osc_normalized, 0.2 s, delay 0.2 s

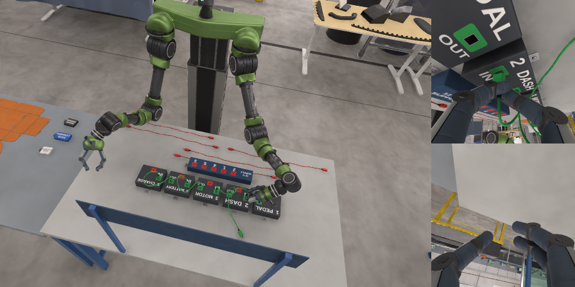R 710 -358 164, 68 11 -72, -43 86 -28, 27, tips 0 -23 146, 12 21 147, -12 21 146. L 623 395 89, -18 -56 -81, 87 -47 14, 0, tips 0 7 141, 12 3 142, -12 -22 148. Base. Camera 1242 273 1203, -63 -8 -78, -22 97 8

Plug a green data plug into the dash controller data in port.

[0.000, 0.000, 0.000, 0.000, 0.000, 0.000, 0.57, 0.000, 0.000, 0.000, 0.000, 0.000, 0.000, 0.000, 0.000, 0.000, 0.000, 0.000, 0.000, 0.000, 0.000, 0.000, 0.73, 0.000, 0.007, 0.001, 0.000, -0.016, 0.003, 0.000, 0.000, 0.000, 0.000, 0.000, 0.000]
